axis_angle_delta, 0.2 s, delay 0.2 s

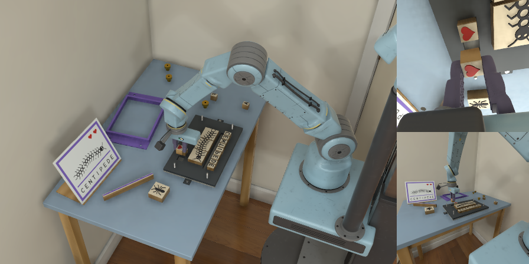R 550 104 70, 1 0 -100, -100 -1 -1, 21. Base. Camera 34 1140 1331, 27 -64 -72, -92 -39 0

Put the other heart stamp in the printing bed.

position: -0.2 0.3 -0.8; rotation: -0.97 0.18 0.16 0.1; gripper: 0.0
base: 0.0 0.0 0.0
